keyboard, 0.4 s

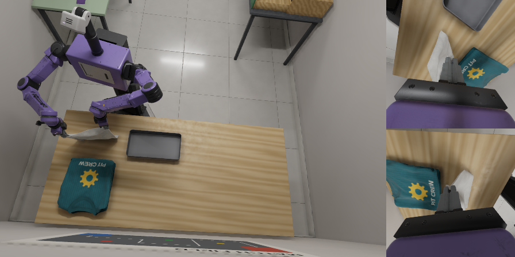R -664 1428 503, 0 99 -14, -19 13 97, 4. L -415 1422 562, 0 99 -13, 28 -13 -95, 4. Base. Camera 2479, 9 92 37, 100 -10 0

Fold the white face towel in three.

R> a3 r65 w6 k8 e7 l1 x4 L> d5 r61 s34 k9 e10 l2 x4
